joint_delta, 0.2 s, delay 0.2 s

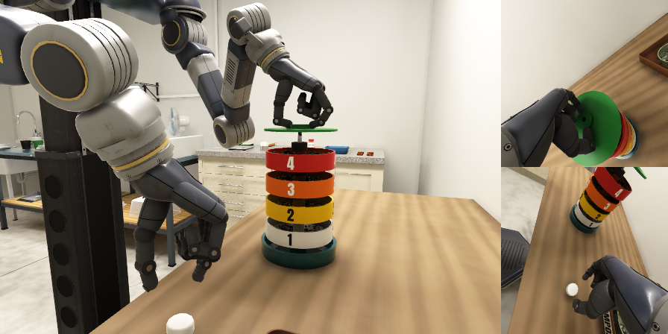R joints 81 66 -107 94 84 -57 -48, 401 -297 91, -9 -15 -99, 49 85 -17, 27, tips 15 18 124, 16 76 126, 6 44 74, -10 41 66, -21 40 59. L joints -8 34 -34 105 -5 -105 39, 472 5 242, -1 -2 -100, -100 0 1, 19, tips 16 -23 107, 17 -69 108, 6 -45 63, -10 -43 56, -22 -42 51. Torso joints 724. Base. Camera 605 -563 268, -38 91 -16, 92 38 -1

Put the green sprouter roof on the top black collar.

Rt500500500m499500500r500500499l499500499 L504483496496493520501485t500497499i500505499m500500500r500500500l501501501 B500500500
